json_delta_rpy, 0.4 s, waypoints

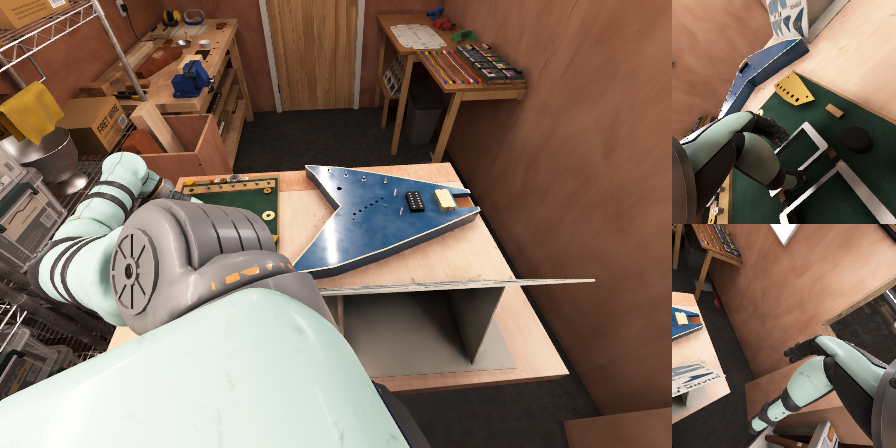R 339 38 574, 0 0 -100, 100 0 0, 81, tips 13 -10 103, 18 89 104, 3 90 105. L -35 669 33, -1 0 -100, -93 38 1, 42, tips 13 -12 105, 20 -66 105, 5 -66 105. Base. Head 60 49. Camera 29 71 603, 33 57 -75, 87 -50 0

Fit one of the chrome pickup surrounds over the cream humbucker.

{"right": {"position": {"x": -0.4, "y": -0.1, "z": 0.1}, "rotation": {"roll": 0.0, "pitch": 0.1, "yaw": 0.0}}, "left": {"position": {"x": 19.0, "y": -7.7, "z": 52.5}, "rotation": {"roll": 0.0, "pitch": 0.0, "yaw": -0.1}, "grip": 0.33, "thumb": {"thumb_x": 1.2, "thumb_y": -21.9, "thumb_z": -4.5}, "index": {"index_x": -0.8, "index_y": 11.0, "index_z": -1.5}, "middle": {"middle_x": -0.6, "middle_y": 12.1, "middle_z": -3.0}}, "head": {"pan": -0.1, "tilt": -0.1}}
